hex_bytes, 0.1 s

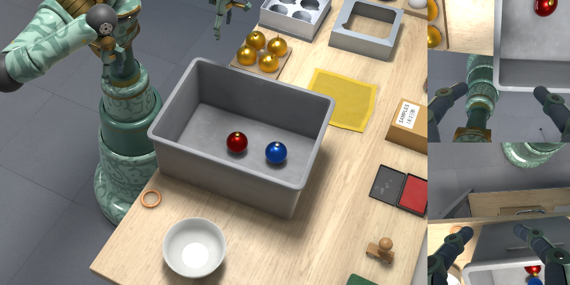R -249 877 839, 0 100 0, 46 0 89, 32, tips 0 -26 99, 0 17 99. L 16 823 945, 0 100 0, -41 0 -91, 51, tips 0 33 97, 0 -29 97. Camera 2036, -1 81 59, 100 1 0

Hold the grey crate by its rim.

8008008008008008005C38006C57F08009D781385C7EF7E78108127D48708007E38028007CF802
